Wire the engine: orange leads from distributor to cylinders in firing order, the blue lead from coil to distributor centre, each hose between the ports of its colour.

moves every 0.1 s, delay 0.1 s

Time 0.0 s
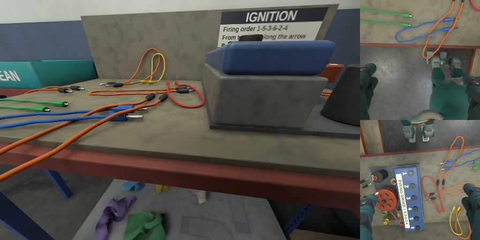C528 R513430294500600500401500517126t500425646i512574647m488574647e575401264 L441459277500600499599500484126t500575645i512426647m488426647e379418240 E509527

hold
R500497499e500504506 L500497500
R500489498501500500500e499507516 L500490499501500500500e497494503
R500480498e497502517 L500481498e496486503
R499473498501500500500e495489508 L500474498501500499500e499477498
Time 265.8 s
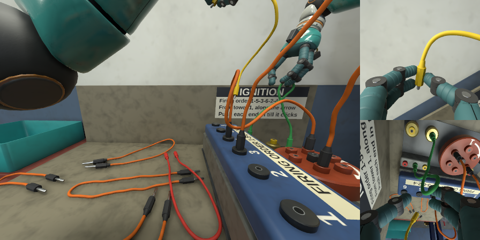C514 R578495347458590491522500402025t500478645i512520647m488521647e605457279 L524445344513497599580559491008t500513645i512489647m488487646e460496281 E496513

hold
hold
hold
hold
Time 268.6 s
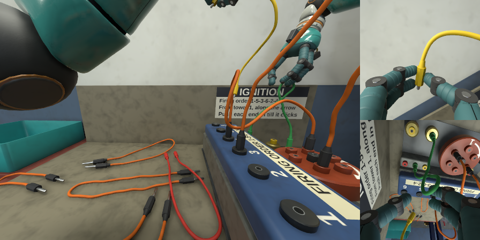C514 R578495347458590491522500402026t500478645i512521646m488521647e605457279 L524445344513497599580559491008t500513645i512489647m488487646e460496281 E496513

hold
hold
hold
Ri500500501
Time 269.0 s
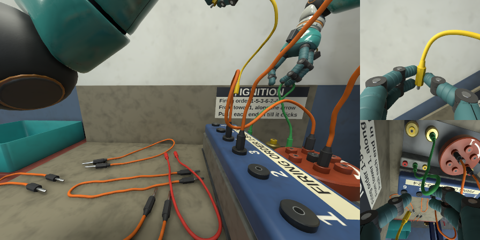C514 R578495347458590491522500402026t500478645i512521646m488521647e605457279 L524445344513497599580559491008t500513645i512489647m488487646e460496281 E496513

hold
hold
hold
hold
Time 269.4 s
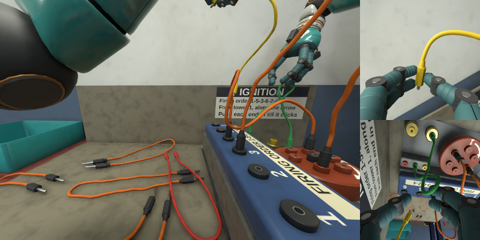C514 R578495347458590491522500402026t500478645i512521647m488521647e605457279 L524445344513497599580559491008t500513645i512489647m488487646e460496281 E496513

hold
hold
hold
hold
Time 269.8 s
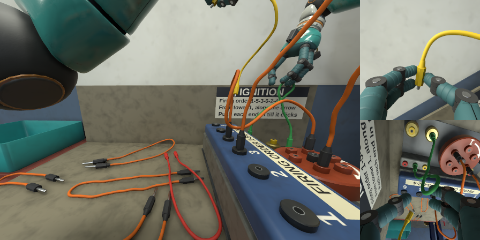C514 R578495347458590491522500402026t500478645i512521647m488521647e605457279 L524445344513497599580559491008t500513645i512489647m488487646e460496281 E496513

hold
hold
hold
hold
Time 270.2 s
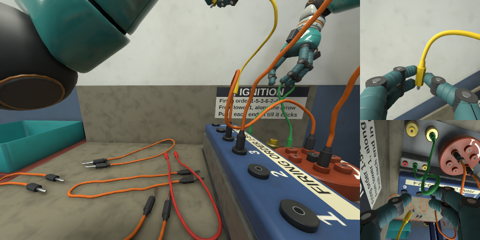C514 R578495347458590491522500402026t500478645i512521647m488521647e605457279 L524445344513497599580559491008t500513645i512489647m488487646e460496281 E496513

hold
hold
hold
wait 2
L499500501500502500500
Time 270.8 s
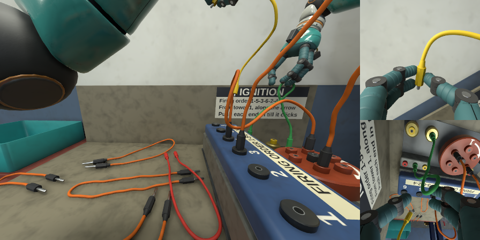C514 R578495347458590491522500402026t500478645i512521647m488521647e605457279 L524445344513497599580559491008t500513645i512489647m488487646e460496281 E496513

L499500503500504500500
Ri500500499 L498499506500507500500
L499499508501510500500
L499500512501514500500
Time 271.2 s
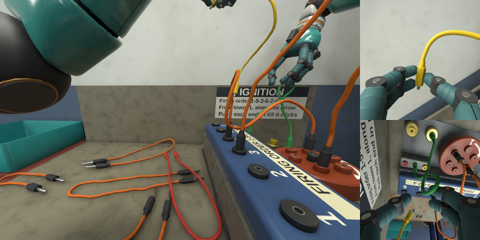C514 R578495347458590491522500402026t500478645i512521647m488521647e605457279 L524445346521497598579559485008t500513645i512489647m488487646e458497281 E496513

R499499500500501500500 L500500515500518500500e473503503
R498499500500504502500 L501500518500522501500e468499503
R496498499500508505500i500499500 L503500520500525501500e467495503
R493497498499513508500 L506501520500527501500e468489503
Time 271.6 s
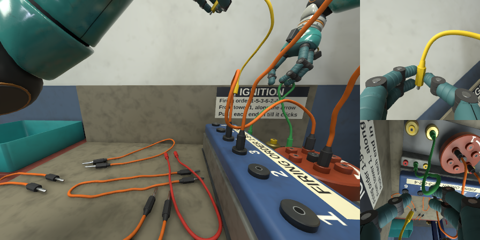C514 R578494347456589492518501402026t500478645i512521646m488521647e606457278 L524445352547497588571560463008t500513645i512489647m488487646e447498282 E496513

R490497498498517511500 L508501518500526500500e471481504
R488496498496521515500 L508500515500524500500e477476504
R486495497494524519500 L507500514500521500500e488477503
R487496497494522519500 L507500511500516500500e501485502
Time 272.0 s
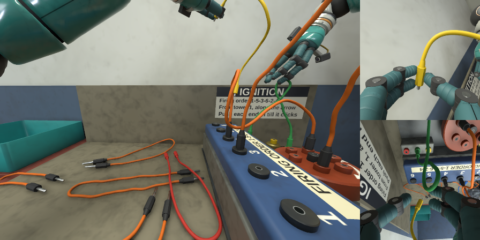C514 R573493346440580503491497400026t500478645i512521647m488521647e614458272 L527445359575497566554559440008t500513645i512489647m488487646e436490284 E496513

R489496498494518517500 L507500508500513500500e508491502
R491498498495513513500 L506501505500510500500
R494498499496508509500 L503500503500507500500
R497498500498504505500
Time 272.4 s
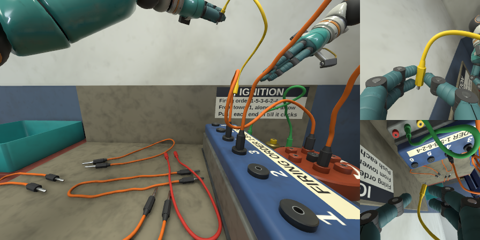C514 R568491346426565514469485406025t500478645i512521647m488521647e622461264 L529445363585497553544559432008t500513645i512489647m488487646e437486284 E496513

L501500500
hold
hold
hold
hold
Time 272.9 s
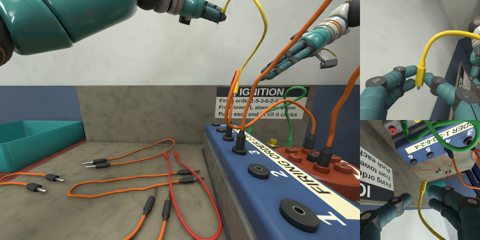C514 R567491346424563515467483407025t500478645i512521647m488521647e623462263 L530445363586497551543559432008t500513645i512489647m488487646e438485284 E496513

R494504501496497498500
R487509504492494497500
R480513507487491496500
R476515508485490495500
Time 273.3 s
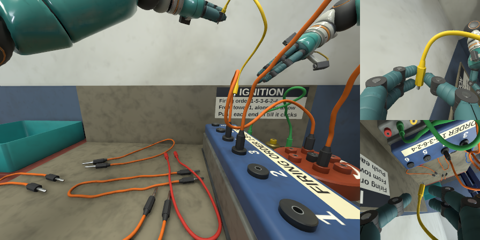C514 R564493346425566505472476407025t500478645i512521646m488521647e619462268 L530445363586497551543559432008t500513645i512489647m488487646e438486285 E496513

R476514507486491495500
R478511505489494497500
R481507504493496498500
R485504503497498499500
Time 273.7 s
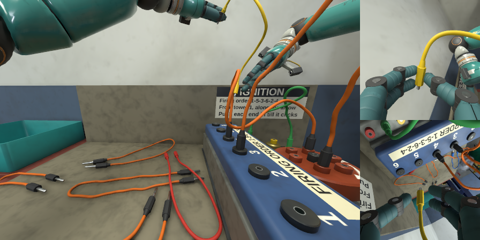C514 R554499348430569484481460410025t500478645i512521646m488521647e602465283 L530445363586497551543559432008t500513645i512489647m488487646e438485284 E496513

R487502503
R489501502
R493501501
hold
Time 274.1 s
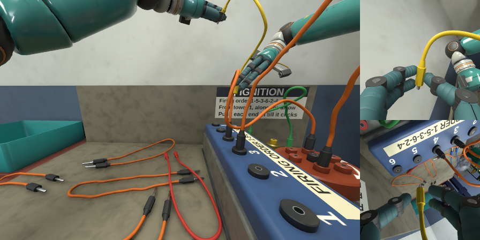C514 R549499349430569482482458411025t500478645i512521646m488521647e596466286 L530445363586497551543559432008t500513645i512489647m488487646e438485284 E496513

R500500500
hold
Rt500503500i500496500m500496500
R500498501t500504500i500495500m500495500
R500497502m500495500
Rt500504500i500495500m500495500
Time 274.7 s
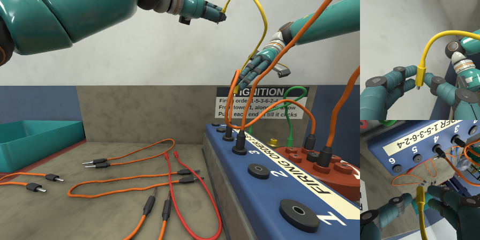C514 R548499350430569482482459411021t500480645i512518647m488519647e596466286 L530445363586497551543559432008t500513645i512489647m488487646e438486284 E496513

Rt500504500i500495500m500495500
Rt500504500i500495500m500495500
Rt500504501i500495500m500495500
Rt500504501i500495500m500495500
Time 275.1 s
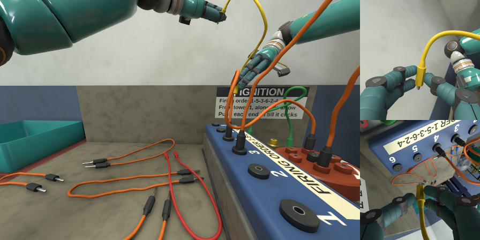C514 R548499350430569482482459411010t500485645i512512647m488512647e595465286 L530445363586497551543559432008t500513645i512489647m488487646e438485284 E496513

Rt500504500i500495500m500494500
Rt500501500i500495500m500499500
Ri500495500
Rt500502499i500499500m500497499
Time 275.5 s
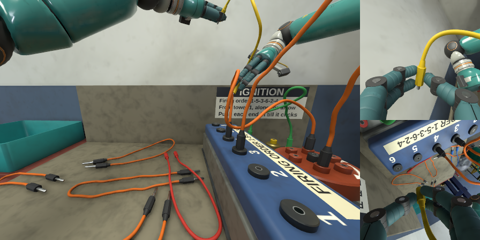C514 R548499350430569482482459411005t500487646i512508647m488510648e595465286 L530445363586497551543559432008t500513645i512489647m488487646e438485284 E496513

Rt500512495i500493496m500489496
Rt500519491i500488493m500484493
Rt500520490i500487493m500484492
Rm500484493
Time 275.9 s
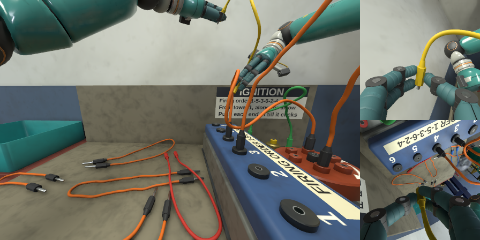C514 R548499350430569482482459411001t500489645i512506646m488509647e595465286 L530445363586497551543559432008t500513645i512489647m488487646e438485284 E496513

hold
Rm500483492
Rt500518491i500494497m500482492
Ri500493497
